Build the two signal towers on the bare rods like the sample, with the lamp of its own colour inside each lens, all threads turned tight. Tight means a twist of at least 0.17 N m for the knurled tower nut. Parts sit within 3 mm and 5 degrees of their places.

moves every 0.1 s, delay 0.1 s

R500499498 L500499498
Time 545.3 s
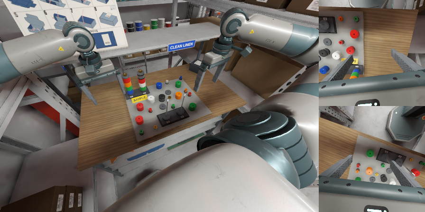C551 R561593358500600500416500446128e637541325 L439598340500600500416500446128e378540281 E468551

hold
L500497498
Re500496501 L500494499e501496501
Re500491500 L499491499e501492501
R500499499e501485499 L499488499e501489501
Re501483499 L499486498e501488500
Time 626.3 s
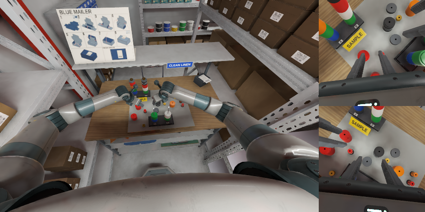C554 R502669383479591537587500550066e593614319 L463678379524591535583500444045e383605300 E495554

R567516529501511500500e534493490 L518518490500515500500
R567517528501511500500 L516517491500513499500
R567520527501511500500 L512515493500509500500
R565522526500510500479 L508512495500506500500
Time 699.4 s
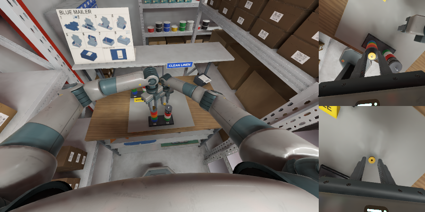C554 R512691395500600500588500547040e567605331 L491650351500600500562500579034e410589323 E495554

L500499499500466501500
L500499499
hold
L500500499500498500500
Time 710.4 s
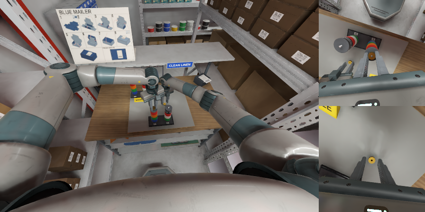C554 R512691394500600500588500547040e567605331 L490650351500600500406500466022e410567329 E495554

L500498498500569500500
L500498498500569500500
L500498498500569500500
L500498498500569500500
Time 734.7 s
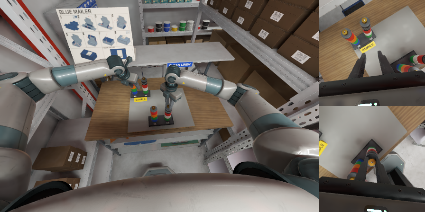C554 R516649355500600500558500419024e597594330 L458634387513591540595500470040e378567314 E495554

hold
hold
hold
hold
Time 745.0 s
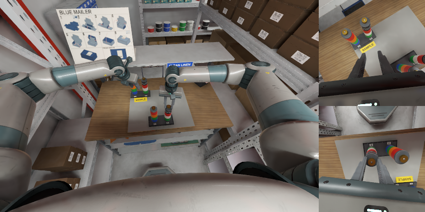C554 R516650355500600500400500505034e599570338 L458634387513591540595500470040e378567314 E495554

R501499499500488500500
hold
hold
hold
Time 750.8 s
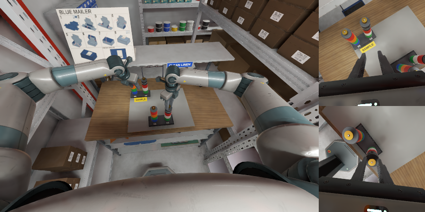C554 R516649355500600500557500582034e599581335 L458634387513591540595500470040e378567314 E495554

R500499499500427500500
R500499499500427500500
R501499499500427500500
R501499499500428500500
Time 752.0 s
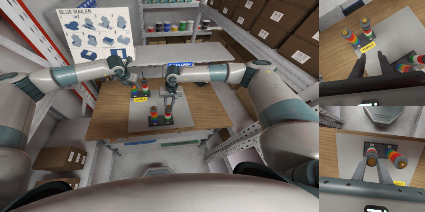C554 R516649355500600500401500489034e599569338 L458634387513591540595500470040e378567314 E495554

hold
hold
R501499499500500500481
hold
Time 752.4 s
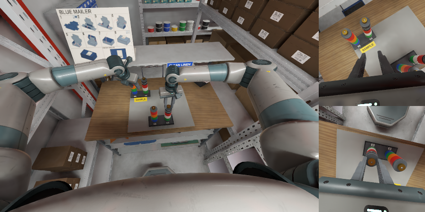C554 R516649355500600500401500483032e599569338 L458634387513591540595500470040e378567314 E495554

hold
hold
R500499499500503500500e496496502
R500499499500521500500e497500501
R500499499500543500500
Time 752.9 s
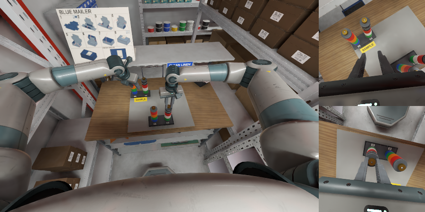C554 R516649355500600500401500485024e599568338 L458634387513591540595500470040e378567314 E495554

R500499499500559500500
R500499499500566500500
R500499499500568500500
R500499499500568500500
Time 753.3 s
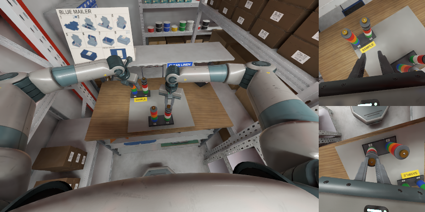C554 R516649355500600500408500538024e599570337 L458634387513591540595500470040e378567313 E495554

R500499499500568500500
R500499499500569500500
R500499499500569500500
R500499499500569500500
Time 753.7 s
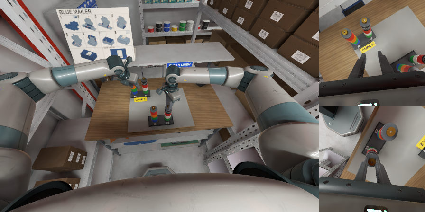C554 R516649355500600500471500596024e599576336 L458634387513591540595500470040e378567314 E495554

R500499499500569500500e497511498
R500499499500569500500
R500498499500569500500
R500498499500568500500
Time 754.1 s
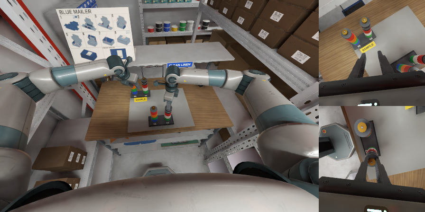C554 R516649355500600500538500592024e599579335 L458634387513591540595500470040e378567314 E495554

R500498499500568500500
R500498499500569500500
R500498499500569500500
R500498499500569500500
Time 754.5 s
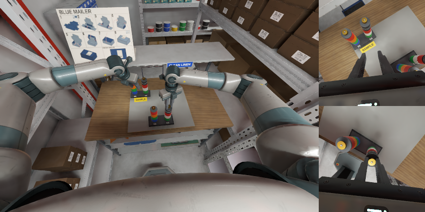C554 R516649354500600500596500529024e598585333 L458634387513591540595500470040e378567313 E495554

R500498499501569500500
R500498499501569500500
R500498499501569500500e495514496
R500498499500569500500
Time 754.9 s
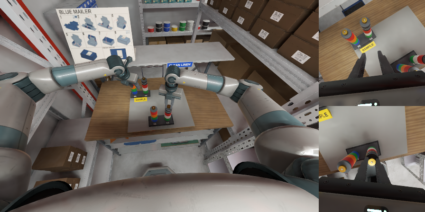C554 R516649354500600500593500462024e598589332 L458634387513591540595500470040e378567313 E495554

R500498499500568500500
R500498499500565500500
R500498499500547500500
hold
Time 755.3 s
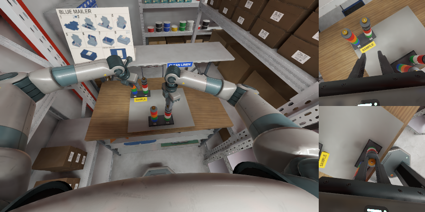C554 R516649354500600500532500405024e596596329 L458634387513591540595500470040e378567313 E495554

R500498499500510500500
hold
hold
hold
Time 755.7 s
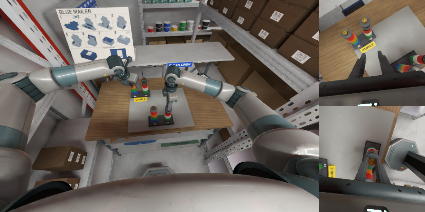C554 R516649355500600500518500402024e596596329 L458634387513591540595500470040e378567314 E495554

R500498499500500500510
hold
hold
hold
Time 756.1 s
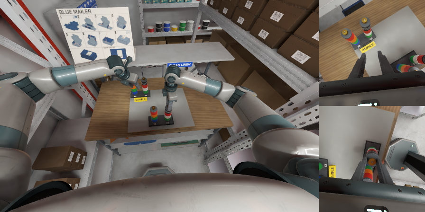C554 R516649355500600500518500402034e596596329 L458634387513591540595500470040e378567314 E495554

R501500498500488500500
R501500499500466500500
R501499499500445500500
R500499499500433500500
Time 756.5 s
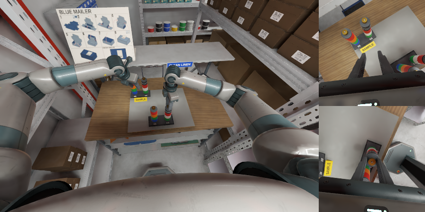C554 R516649355500600500538500407034e596595330 L458634387513591540595500470040e378567314 E495554

R500499499500429500500
R500499499500428500500
R500499498500428500500
R500499499500428501500e503481506
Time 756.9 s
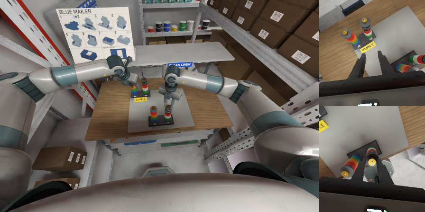C554 R516649355501600500596499472034e598588332 L458634387513591540595500470040e378567314 E495554

R501499499500427500500
R501499499500427500500
R501499499500427500500
R500499498499428500500
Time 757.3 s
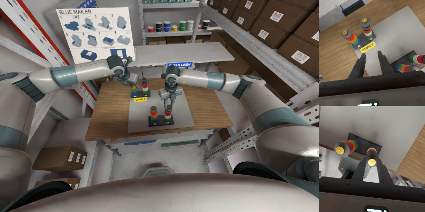C554 R516650355501600500585499552034e599583334 L458634387513591540595500470040e378567314 E495554

R500498499499428500500
R500499499500428500500
R500499499500427501500
R500499498500427501500
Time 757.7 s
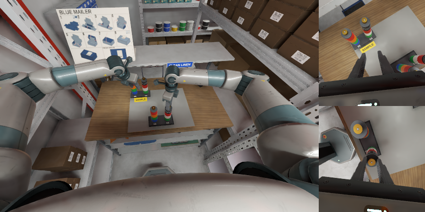C554 R516650355500600500519500598034e599578335 L458634387513591540595500470040e378567313 E495554

R500499498500427500500
R500498499500428500500e498484505
R500499499500428500500
R500499499500428500500
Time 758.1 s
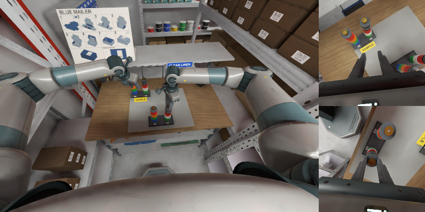C554 R516649355500600500449500586034e599575336 L458634387513591540595500470040e378567314 E495554

R501499499500427500500
R501499499500427500500
R501499499500435500500
R500499499500449500500
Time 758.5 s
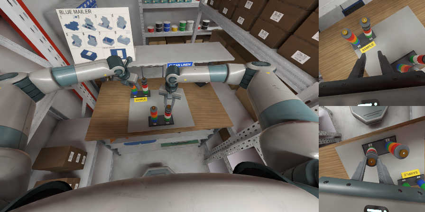C554 R516650355500600500402500521034e599570337 L458634387513591540595500470040e378567313 E495554

R500499499500466500500
hold
hold
hold
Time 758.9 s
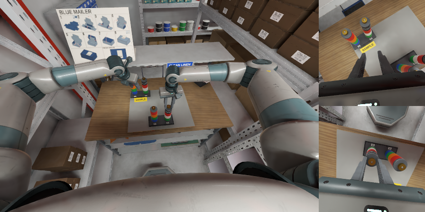C554 R516650355500600500402500483034e599568338 L458634387513591540595500470040e378567313 E495554

hold
R500499499500500500481
hold
hold
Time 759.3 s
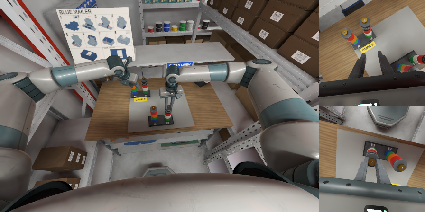C554 R516650355500600500402500482024e599568338 L458634387513591540595500470040e378567314 E495554

hold
R500499499500503500500
R500499499500521500500
R500499499500543500500
R500498499500559500500
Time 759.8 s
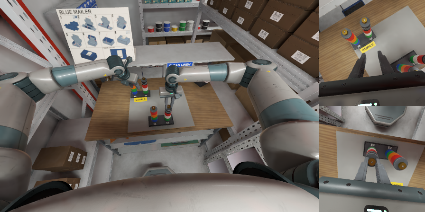C554 R516650355500600500400500494024e599568338 L458634387513591540595500470040e378567314 E495554

R500498499500566500500e498508499
R500498499500568500500
R500498499500568500500
R500498499500568500500
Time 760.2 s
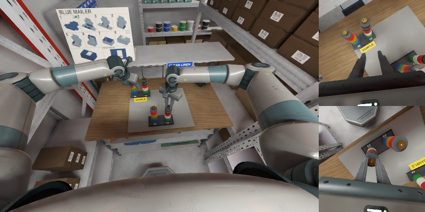C554 R516650355500600500422500563024e599571337 L458634387513591540595500470040e378567313 E495554

R500498499500569500500
R500498499500569500500
R500498499500569500500
R499498499500569500500
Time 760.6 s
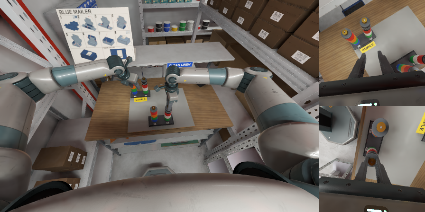C554 R516650354500600500499500600024e599577336 L458634387513591540595500470040e378567313 E495554

R499498499500569500500
R499498499500569500500
R499498499500569500500e498512497
R500498499500569500500
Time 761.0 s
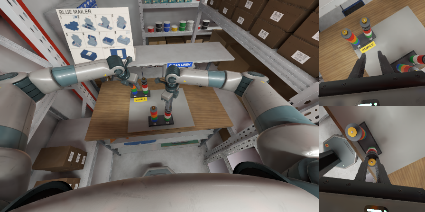C554 R516650354500600500563500578024e599580335 L458634387513591540595500470040e378567313 E495554

R500498499500569500500
R500498499500568500500
R500498499500568500500
R500498499501569500500
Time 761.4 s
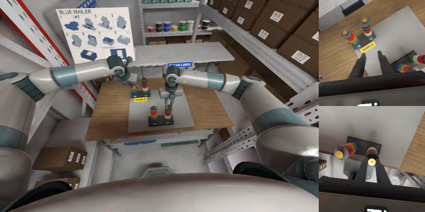C554 R516650354500600500600500501024e599586333 L458634387513591540595500470040e378567313 E495554

R500498499501569500500
R500498499500569500500
R500498499500569500500e495514496
R500498499500569500500
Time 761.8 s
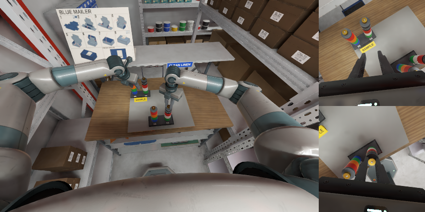C554 R516650354500600500571500430024e597592331 L458634387513591540595500470040e378567313 E495554

R500498499500565500500
R500498499500547500500
R500498499500526500500
hold
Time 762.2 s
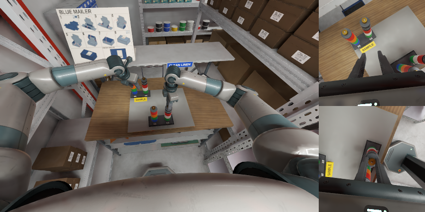C554 R516650354500600500523500403024e597595330 L458634387513591540595500470040e378567313 E495554

hold
hold
hold
R500498499500500500510
hold
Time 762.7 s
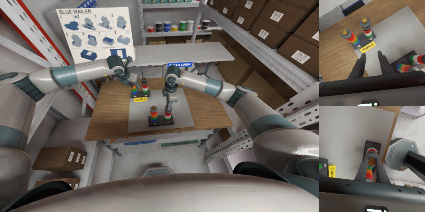C554 R516650355500600500518500402024e596596329 L458634387513591540595500470040e378567314 E495554

hold
hold
R501499498500488500500
R501499499500466500500
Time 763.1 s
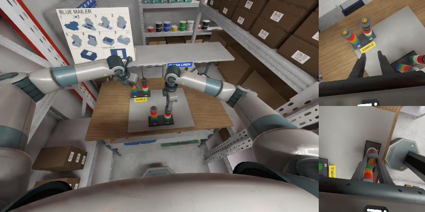C554 R516649355500600500518500402034e596596330 L458634387513591540595500470040e378567314 E495554

R501499499500445500500
R500499499500433500500
R500499499500429500500
R500499499500428500500
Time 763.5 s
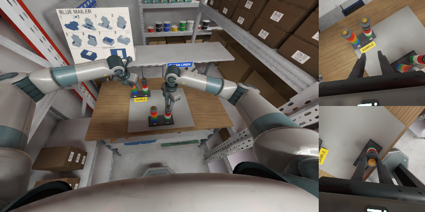C554 R516649355500600500563500422034e597592331 L458634387513591540595500470040e378567314 E495554

R501499498500428500500
R501499499500428500500
R501499499500427500500
R500499499500427500500e501482506
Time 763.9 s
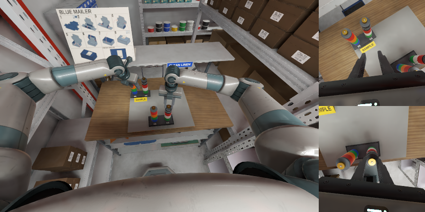C554 R516649355500600500600500503034e598585333 L458634387513591540595500470040e378567314 E495554

R500499499500427500500
R500499498500428500500
R500499498499428500500
R500499499499428500500
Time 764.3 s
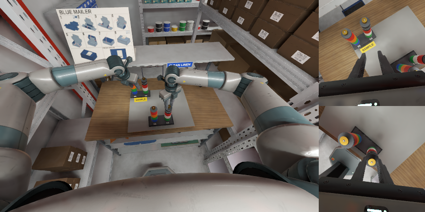C554 R516649355501600500572499569034e599581335 L458634387513591540595500470040e378567314 E495554

R500499499500427501500
R500499499500427501500
R501499499500427500500
R501499499500428500500
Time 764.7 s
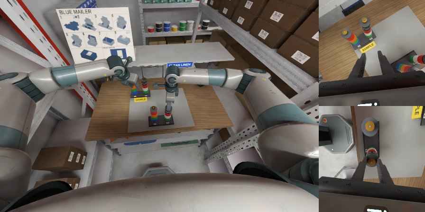C554 R516650355500600500498500600034e599577336 L458634387513591540595500470040e378567313 E495554

R500499499500428500500e497484505
R500499499500428500500
R500499499500427500500
R500499499500427500500
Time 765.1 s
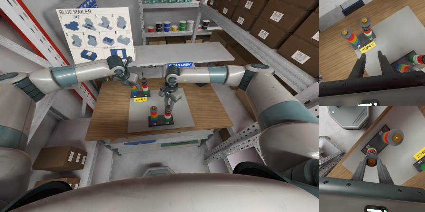C554 R516650355500600500425500566034e599572337 L458634387513591540595500470040e378567314 E495554

R500499498500435500500
R500498499500449500500
R501499498500466499500
hold
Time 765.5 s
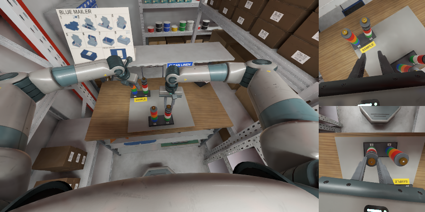C554 R516649355500600500400500498034e599568338 L458634387513591540595500470040e378567313 E495554

R500499499
R500499499500498500500
hold
hold
